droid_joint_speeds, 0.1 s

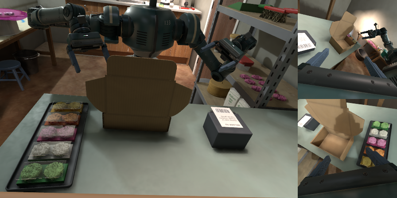R joints 73 92 -53 134 -90 61 18, 413 -288 176, 64 31 -71, 45 -89 2, 110. L joints 24 39 12 123 -75 83 -6, 400 187 211, 29 -91 -29, -86 -38 33, 110. Torso joints 263. Base. Camera 1049 -258 463, -80 24 -55, 21 97 11

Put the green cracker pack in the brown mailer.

[0.81, 0.04, -0.87, 0.02, -0.08, -0.04, 0.04, 0.00, -0.04, -0.02, 0.02, 0.01, -0.01, 0.00, -0.03, 0.00, 0.012, 0.000, 0.000, 0.00]
